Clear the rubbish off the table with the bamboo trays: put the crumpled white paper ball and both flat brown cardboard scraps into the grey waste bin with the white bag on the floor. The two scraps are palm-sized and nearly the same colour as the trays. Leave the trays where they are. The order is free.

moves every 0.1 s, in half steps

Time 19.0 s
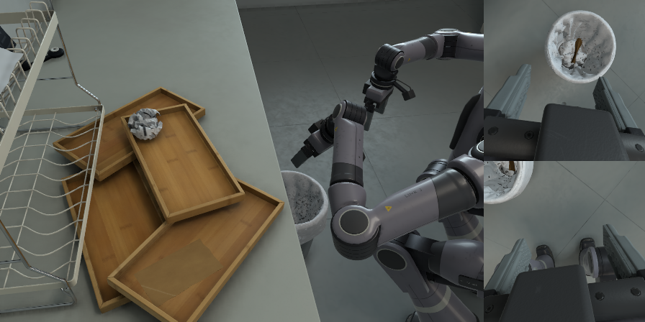C544 R603705507501600500561500579094e660663548 L544693456468589533575502566082e554659368

L494404454503490501500e499450464
L490404451504490503500
L487406448503488501500
L484406448501486502500
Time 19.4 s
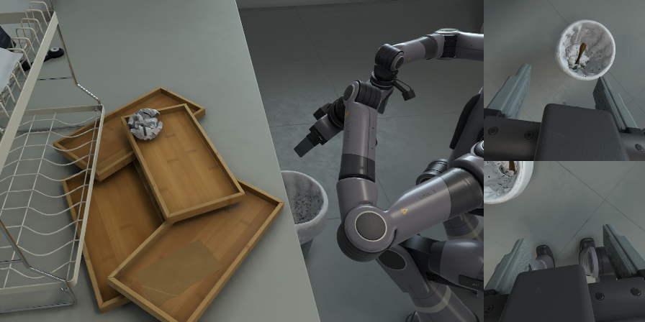C544 R603705507501600500561500579094e660663548 L543672445464587533570501572082e555649360

L479410448501484502500
L476410445504484503500
L472410442504482503500
L469412442503482501500
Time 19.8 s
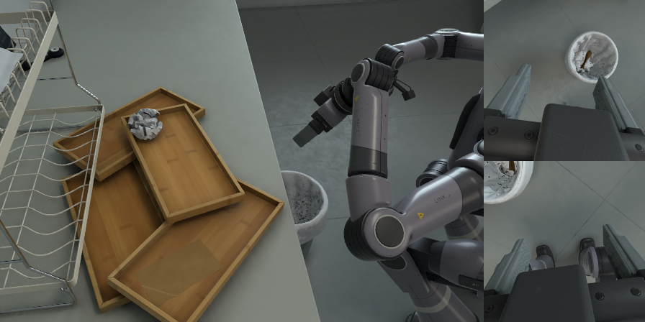C544 R603705507501600500561500579094e660663548 L538652433459586530560501580082e557642355

L466416439503480501500
L462420436504478503500
L458426434504476503500e513470482
L453432428504472503500e517464477
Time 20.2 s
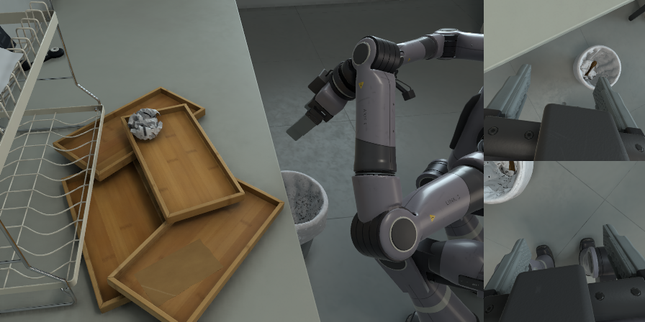C544 R603705507501600500561500579094e660663548 L530634419454585526547499588082e559636352

L451440424501470502500e513474482
L447450417501470502500e517478480
L444458414501468502500e521474475
L442468411499466503500e518480479
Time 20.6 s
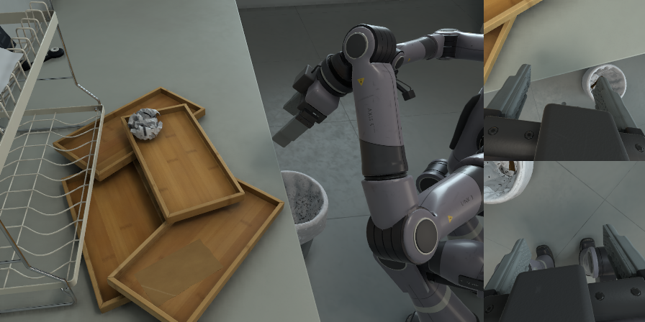C544 R603705507501600500561500579094e660663548 L519623401448584516525497597082e563630347

L439478410498466501500e516486483
L438488408500464500500e513490486
L440496407500464500500e509494491
L438504408498464501500
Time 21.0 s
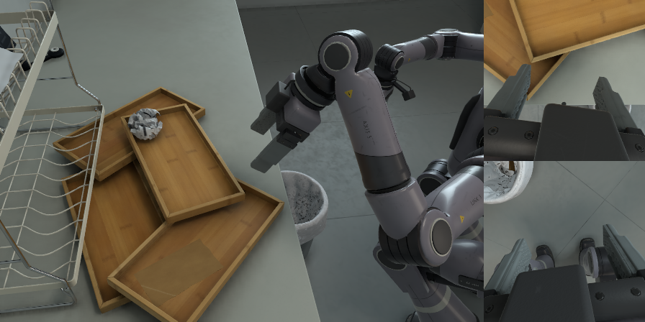C544 R603705507501600500561500579094e660663548 L507620383447585503502497600082e565628344

L439510410498464501500
L439516410497464499500
L438520408499464498500
L438522413499464498500
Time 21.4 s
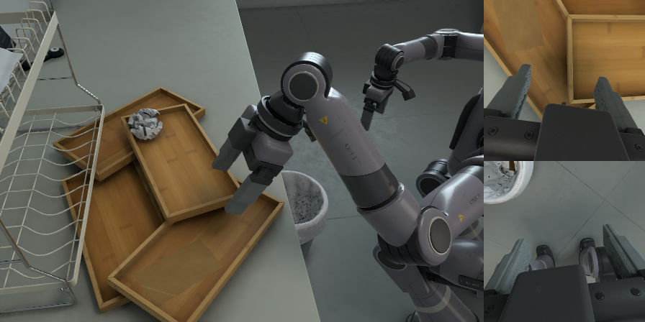C544 R603705507501600500561500579094e660663548 L493623360450586487472497596082e565628344

L440524412499464498500
L438522413497464499500
L442522415497464499500
L459516438497474499500
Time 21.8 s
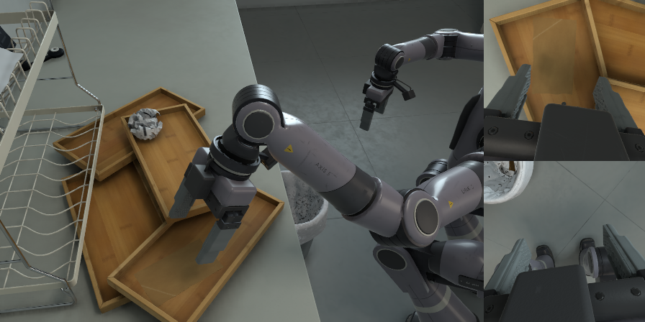C544 R603705507501600500561500579094e660663548 L482627342456587476449498586082e561624351

L473510462498484501500
L485502485
L495500498
hold
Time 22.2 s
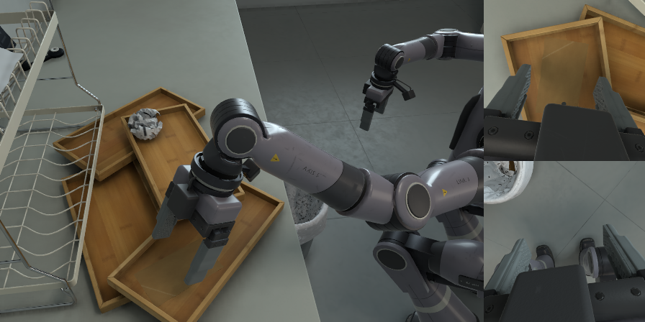C544 R603705507501600500561500579094e660663548 L477629335459587471441499581082e559622355

hold
L498500501
hold
L498502501
L497506499
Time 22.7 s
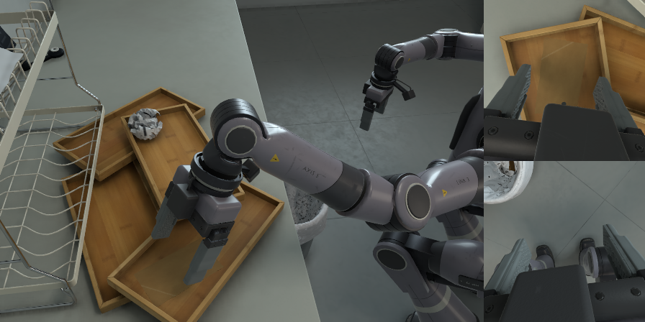C544 R603705507501600500561500579094e660663548 L477630335459587471441499581082e559622355

L496508497
L495508496
L495508496503500501500e504500495
L495508498e504498495
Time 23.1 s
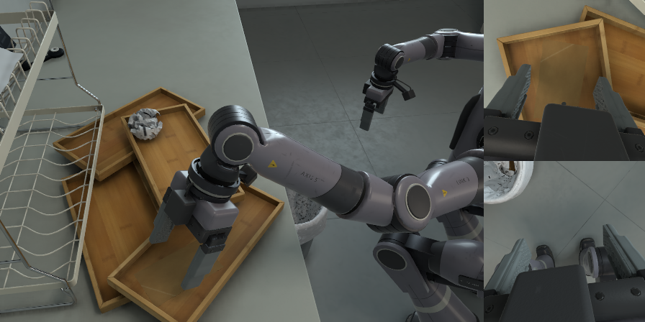C544 R603705507501600500561500579094e660663548 L476632334459587472441498581082e559622354

L496508497
L497508499
L499510498
L499510498
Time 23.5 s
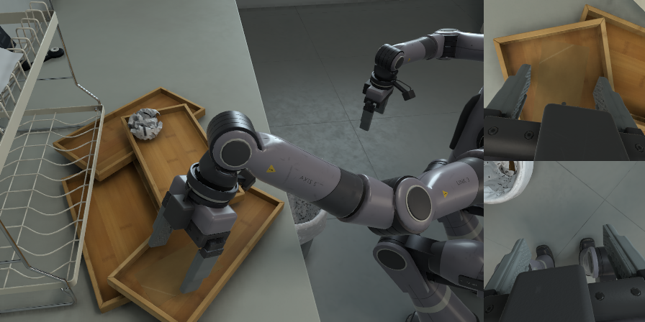C544 R603705507501600500561500579094e660663548 L475634334459587472441498581082e559623354

L499510498
L500510500
L500508500
L500508500
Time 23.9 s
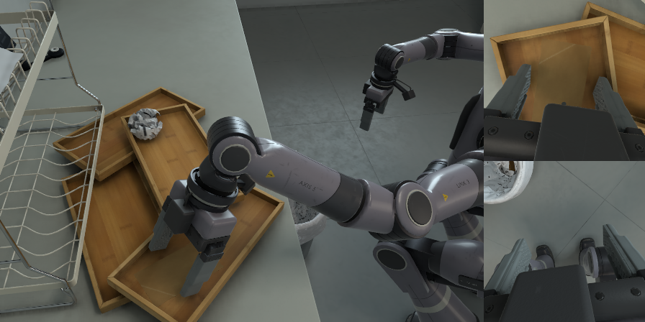C544 R603705507501600500561500579094e660663548 L475635334459587472441498581082e560624353

L500508500
L500508500
L500508500
L500500500
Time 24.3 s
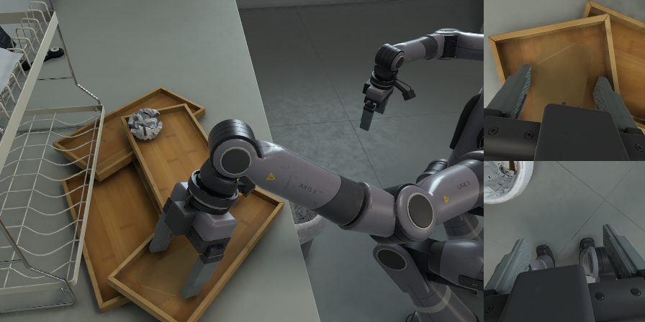C544 R603705507501600500561500579094e660663548 L475636334458587472441498581082e560625352

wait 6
L500502500
hold
hold
L500502500500500500460
L500502500500500500460
L500502500500500500460
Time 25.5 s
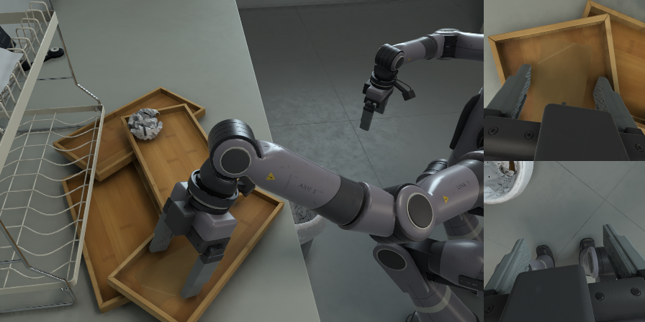C544 R603705507501600500561500579094e660663548 L475636334459587472441498581082e560625352

hold
L500502500500500500490
L499502498500500500490
L500502500500500500490
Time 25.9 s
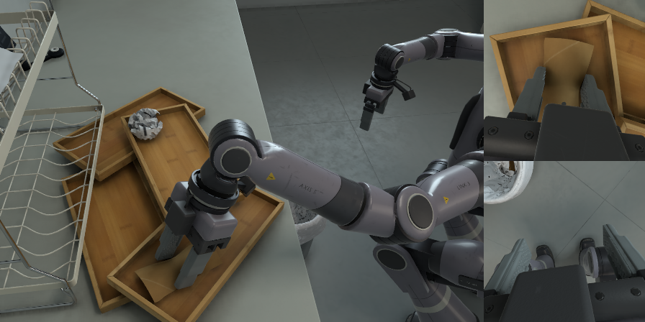C544 R603705507501600500561500579094e660663548 L475636334459587472441498581047e560625352

L500502500500500500490
L499502498500500500490
L497502499500500500490
L498502501500500500490
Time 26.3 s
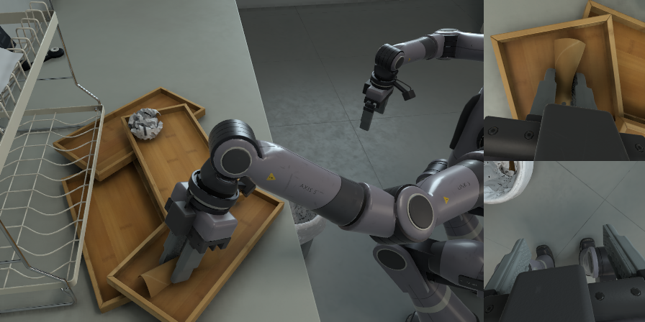C544 R603705507501600500561500579094e660663548 L475636334459587472441498581023e560625352

L498502501500500500490
L500502500502500499490
L499502498500500500493
L499502498500500500494
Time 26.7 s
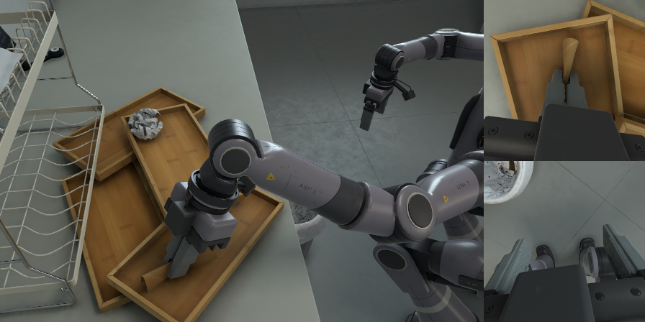C544 R603705507501600500561500579094e660663548 L475636334459587472441497581006e560625352

hold
hold
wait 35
L500492500
L500480500
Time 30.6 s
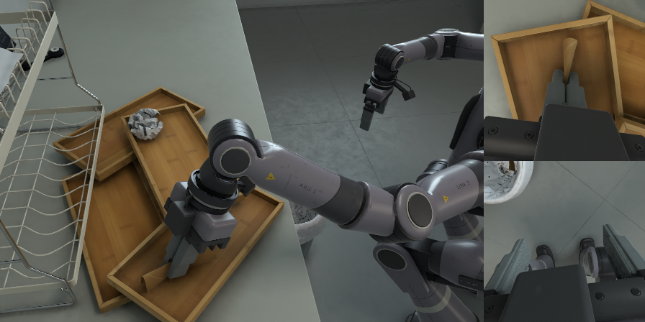C544 R603705507501600500561499579094e660663548 L475636334459587472441498581006e560624352

L505462504
L511452508
L514456509
L510470506
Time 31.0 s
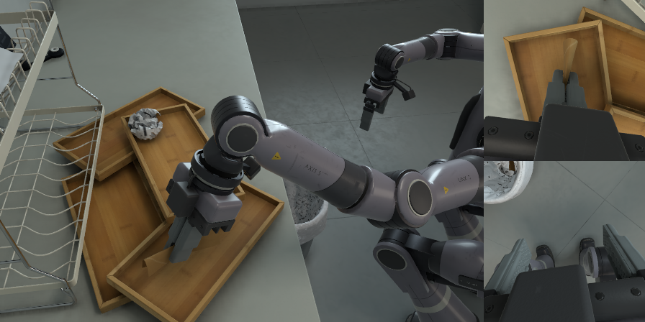C544 R603705507501600500561500579094e660663548 L477628335459587473441497581006e559620355

L506484503
hold
hold
hold
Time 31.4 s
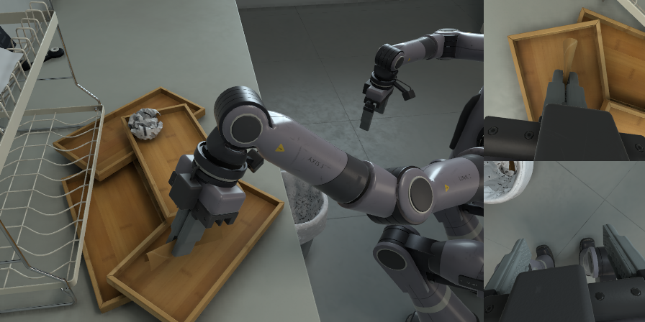C544 R603705507501600500561500579094e660663548 L478625336459587472441497581006e559619356

L510496519501506502500
L526492541503514505500
L544488563505524506500
L557486579506532508500
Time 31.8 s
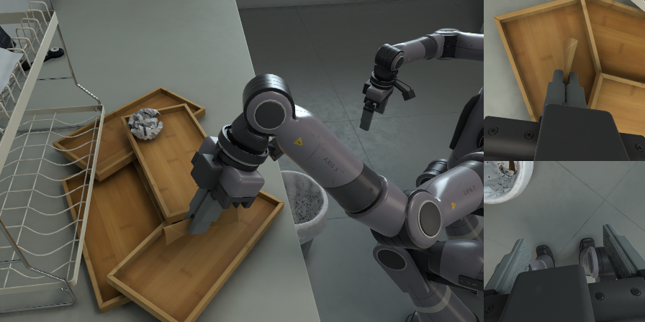C544 R603705507501600500561500579094e660663548 L485623346452585480453493588006e562624349

L564484588508536507500
L564486588509534504500
L564488593509534504500
L564492593509534504500
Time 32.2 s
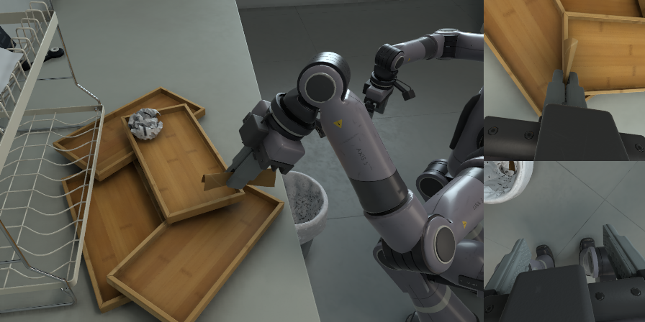C544 R603705507501600500561500579094e660663548 L499620366444583498477487596006e566629342

L565498590508532503500
L566504592508530503500
L564512593507528501500
L563520591506526499500
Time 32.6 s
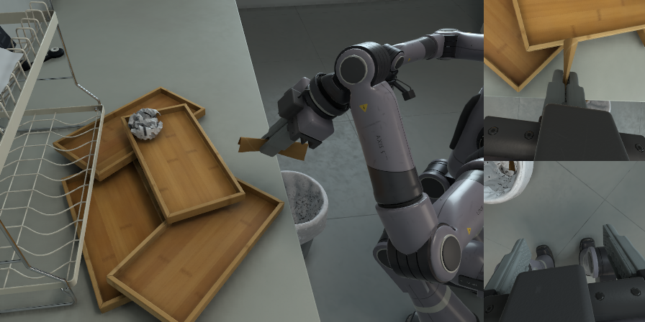C544 R603705507501600500561500579094e660663548 L511620383443581512496482598006e568631340

L563526589505524497500e508502494
L562534587504522498500
L558540585502520499500
L556550581501518497500
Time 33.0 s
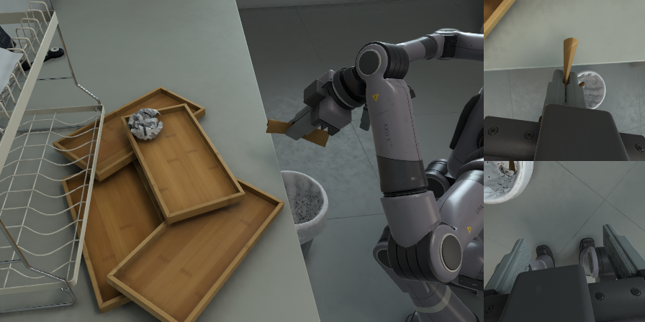C544 R603705507501600500561499579094e660663548 L526629405447581523514481597006e569632339

L552556579500514496500
L551562575498510496500
L546568571495508496500
L542572568494508497500
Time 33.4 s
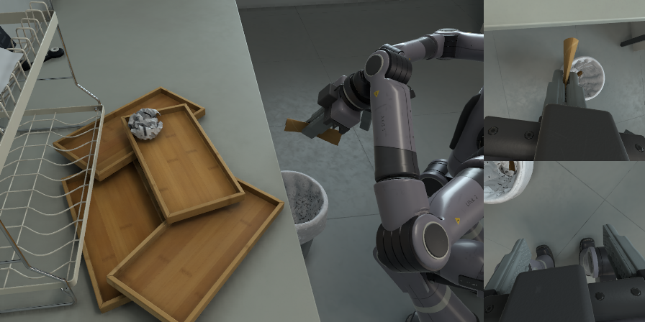C544 R603705507501600500561499579094e660663548 L536643421450583525520483597006e565631343

L539576565494506497500e476492531
L538580564496504497500e475492538
L532580562496504497500e470502545
L527584560495504496500
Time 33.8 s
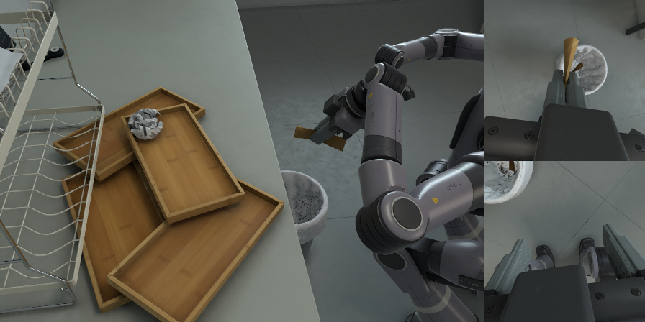C544 R603705507501600500561499579094e660663548 L543658433452585523522486597006e559631352

L523586558495504496500
L521588557496504497500
L515588555496504497500
L511588555
